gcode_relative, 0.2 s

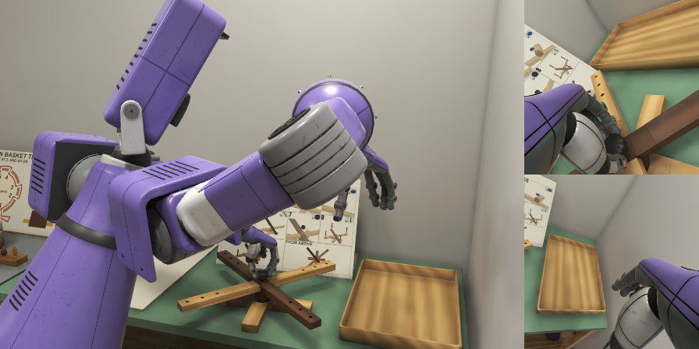R 404 -267 380, 0 0 -100, 100 0 0, 96, tips 15 -12 123, 21 106 124, 4 106 125, -13 107 122. L 469 91 98, 0 1 -100, -99 15 0, 23, tips 15 -27 124, 24 -65 125, 5 -65 125, -10 -40 59. Base. Camera -340 -862 699, 62 74 -26, 76 -65 0

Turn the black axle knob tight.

T2 G91 G1 X-0.5 Y0.0 Z-0.1 A-0.3 B0.3 C-17.3 S8.0
T2 M100 (ring) 0.0 -1.0 -1.4
